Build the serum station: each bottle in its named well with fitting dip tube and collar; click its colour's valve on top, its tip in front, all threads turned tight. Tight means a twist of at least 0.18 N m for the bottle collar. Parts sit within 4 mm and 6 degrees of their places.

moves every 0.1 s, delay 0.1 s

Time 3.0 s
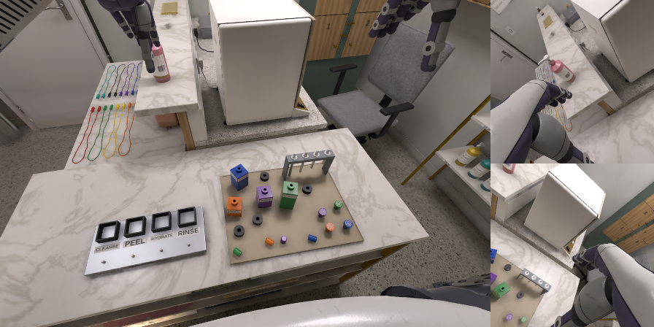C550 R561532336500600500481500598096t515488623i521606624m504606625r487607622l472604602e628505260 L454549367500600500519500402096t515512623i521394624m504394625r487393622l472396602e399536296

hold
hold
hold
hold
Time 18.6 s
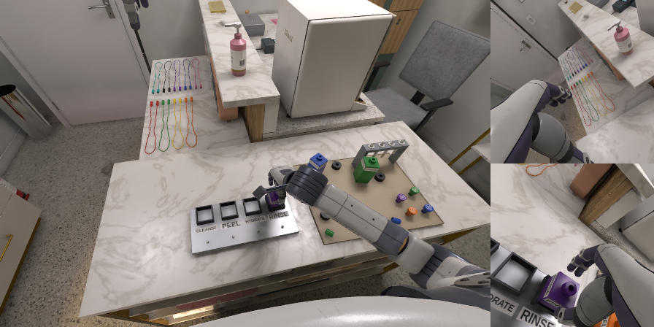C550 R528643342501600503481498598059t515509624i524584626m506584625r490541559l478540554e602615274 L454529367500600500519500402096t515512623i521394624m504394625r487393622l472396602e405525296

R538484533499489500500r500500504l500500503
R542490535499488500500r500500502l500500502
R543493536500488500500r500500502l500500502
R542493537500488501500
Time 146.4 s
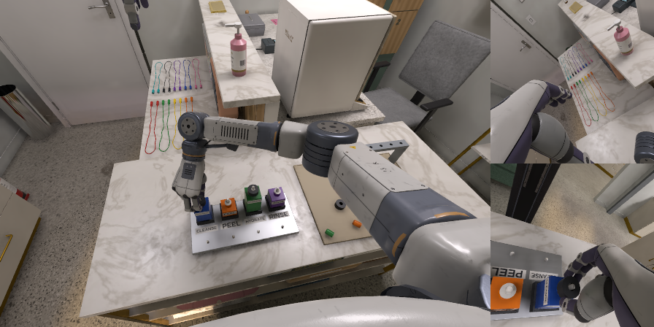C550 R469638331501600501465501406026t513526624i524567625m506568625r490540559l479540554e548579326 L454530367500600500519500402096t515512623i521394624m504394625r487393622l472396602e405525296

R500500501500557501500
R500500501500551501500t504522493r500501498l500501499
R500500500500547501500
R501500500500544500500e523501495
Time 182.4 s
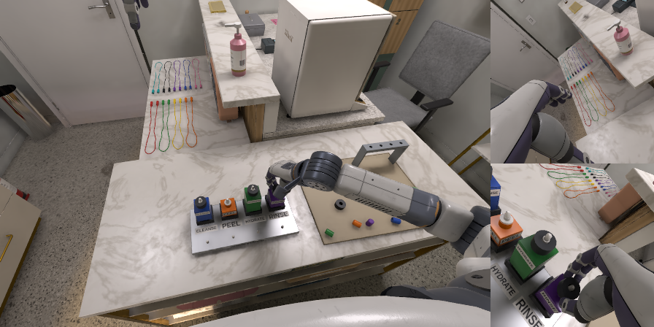C550 R528641342500600500455500589025t514526624i524566625m506566625r489543556l478542551e616596285 L454529367500600500519500402096t515512623i521394624m504394625r487393622l472396602e405525297

R500500500500553499500t502518495i498491497m500491496
R500500500500535499500t501507499i499497499m500496499
R500500500500512499500t500499500i500501500m500501500
R501500500500481499500t500497500i500503500m500503500
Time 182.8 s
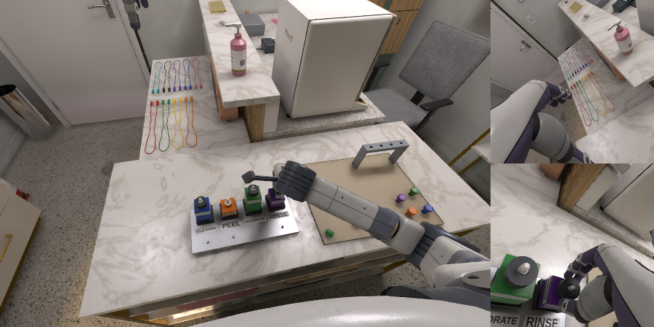C550 R528641342500600500512500599027t513524625i524567625m506567625r489543556l478542551e600611284 L454529367500600500519500402096t515512623i521394624m504394625r487393622l472396602e406525296

R501501500500457500500t500496500i500505500m500505500
R501500499500445500500t501495500i500507500m500506500r500500503l500499501
R501499500500442501500t501497500i500505500r500498506l501498505
R499499500500445501500t501499500i500502500r500499504l500498504e529450515
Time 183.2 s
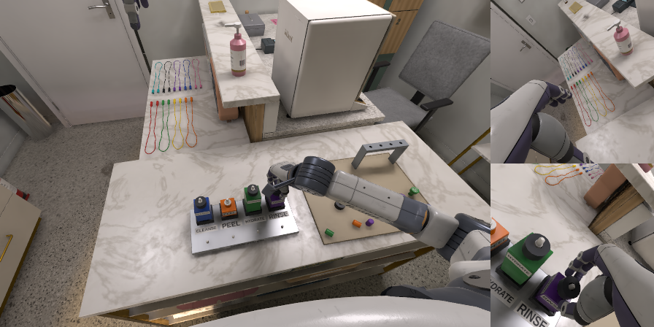C550 R528642342501600500456501590037t514520625i524573625m506572625r490543558l478541551e611601284 L454529367500600500519500402096t515512623i521394624m504394625r487393622l472396602e405525297

R499499501500448501500r500498506l501498506e520447524
R501499501500452501500m501500500e509457525
R502498502500455501500l501500504e500473521
R501499502500456501500r500500502l501500502
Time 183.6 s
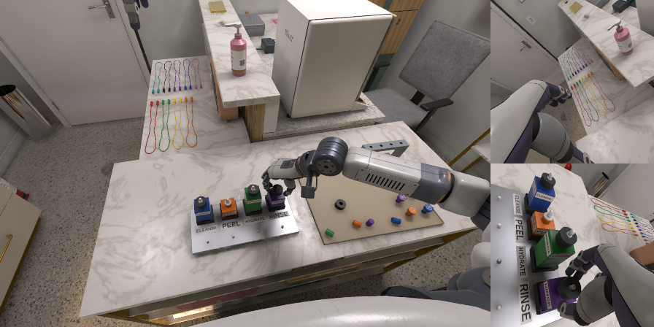C550 R528642342501600500408501538039t515520625i524573625m506574625r490540564l479539558e620582292 L454529367500600500519500402096t515512623i521394624m504394625r487393622l472396602e405524296

R499499501499454501500l500500501
R499499500499450501500
R498499500500446501500
R498500500500443501500
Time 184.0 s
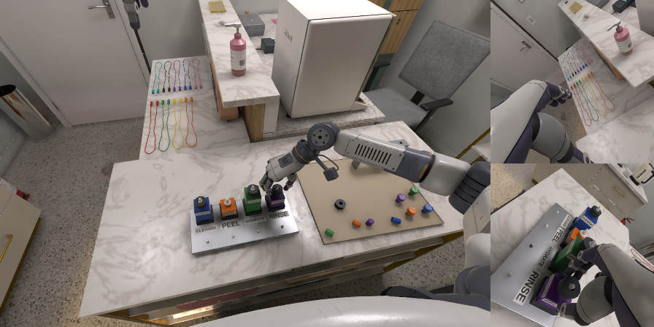C550 R528641342500600500404500473039t515520625i524573625m507574625r490540566l478539559e614581300 L454529367500600500519500402096t515512623i521394624m504394625r487393622l472396602e405525296

R499500500500442500500e458502533
R500500499500442500500
R500499499500441499500
R500500499500442499500t500502500i500499500m500499500
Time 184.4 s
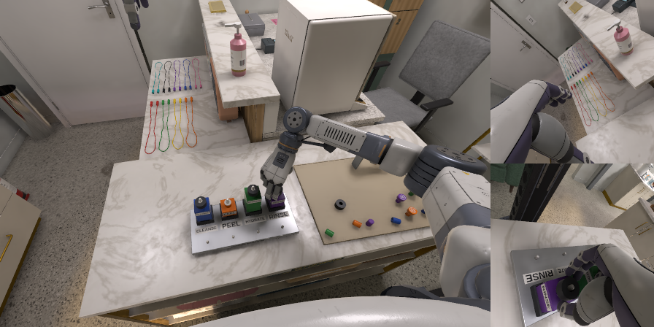C550 R528641341499600500464499407039t515520625i524573625m507574625r490540566l478539559e594583315 L454529367500600500519500402096t515512623i521394624m504394625r487393622l472396602e405525296

R500500500500455499500t500506500i500495500m500495500e469494518
R500501500500477499500
R501500500501492499500t500505500i500495500m500495500
R501500500t500500499i500495500m500495500
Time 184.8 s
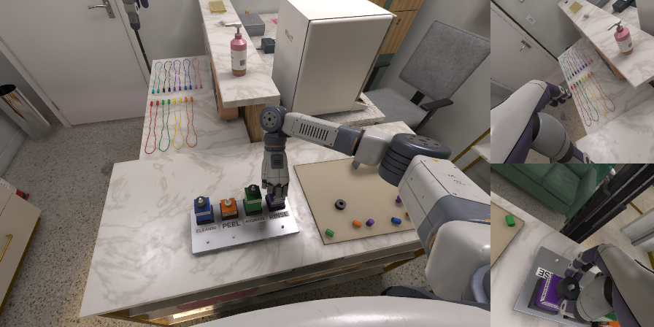C550 R528641341500600499504499400030t515524625i524569625m507569625r490540566l478539559e587581319 L454529367500600500519500402096t515512623i521394624m504394625r487393622l472396602e405525296

Rt500499500i500495500m500498500
Rt500506498i499498499
Rt501517496i499497498m499496498r500500498l501501498
R499500500500507500500t502523494i499494498m499493497r500500497
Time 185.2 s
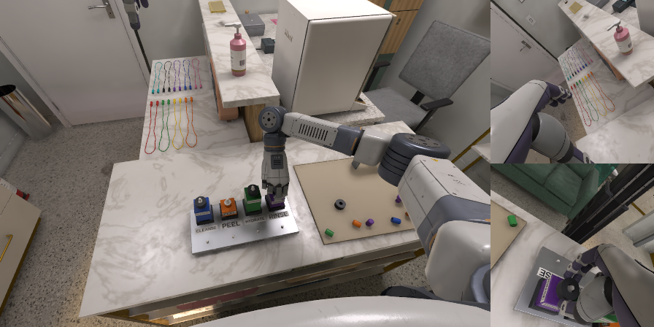C550 R528641342500600500505500400028t515525624i524567625m506568625r490541565l478539559e586581320 L454529367500600500519500402096t515512623i521394624m504394625r487393622l472396602e405525296

R500500500500528500500t502520495i499492498l501501497
R501501501500548500500i499490498m500491497r500500497
R502501501500557500500t503519495i498489497m500490496r500500497l500500498e540504476
R501501501500558500500t503520494l500500498
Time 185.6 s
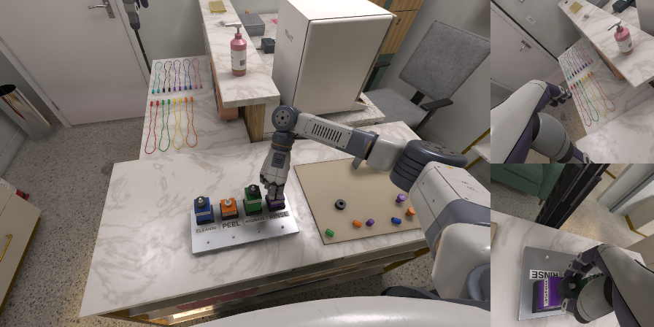C550 R528641342500600500460500408026t514527624i524567625m506568625r490541562l479540556e592583316 L454529367500600500519500402096t515512623i521394624m504394625r487393622l472396602e405525296

R500500501500559500500r500500497l500500498
R500500501500559501500l500501498e543495468
R500500500501557501500r500501497l500501498
R501500500501554501500
